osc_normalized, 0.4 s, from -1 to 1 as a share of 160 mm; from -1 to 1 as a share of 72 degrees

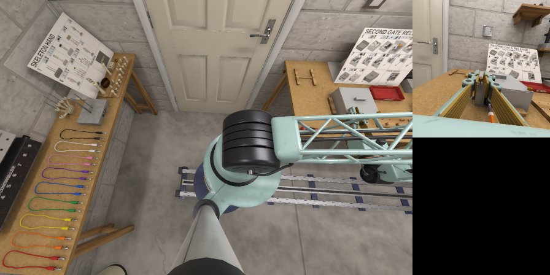R -251 -702 924, 67 -74 0, -74 -67 -1, 12. Base. Head -45 69. Camera 20 170 1627, 26 -26 -93, -71 -71 0

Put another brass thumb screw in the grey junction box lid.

[0.000, 0.000, -0.014, 0.000, 0.000, 0.000, 1.00, 0.000, 0.000, 0.000, 0.000, 0.000]
